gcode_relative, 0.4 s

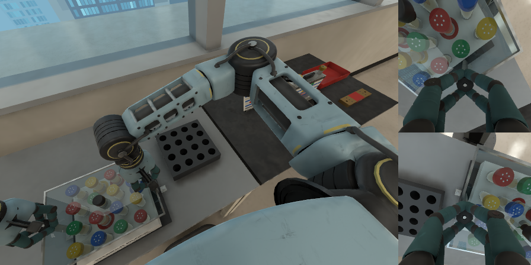R 345 31 149, 0 0 -100, -31 95 0, 0, tips 20 -2 130, 19 5 130, -19 6 130, -19 -6 129. L 343 301 148, 0 0 -100, -80 60 0, 0, tips 19 5 130, 19 -6 130, -19 -4 130, -19 8 129. Base. Camera 121 -32 620, 53 -27 -81, -45 -89 0

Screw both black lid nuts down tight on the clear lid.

T1 G91 G1 X-0.4 Y0.3 Z-0.2 A0.2 B0.0 C26.5 S13.8
T1 M100 (thumb) 0.4 -25.4 5.7
T1 M100 (index) 0.0 28.8 10.6
T1 M100 (middle) 0.0 27.1 9.6
T1 M100 (ring) 0.0 -25.5 9.7
T2 G91 G1 X-0.4 Y0.1 Z-0.9 A-0.1 B-0.1 C26.8 S13.3
T2 M100 (thumb) 0.0 22.1 7.2
T2 M100 (index) 0.0 -28.4 11.2
T2 M100 (middle) 0.0 -28.1 10.3
T2 M100 (ring) 0.0 23.1 9.6
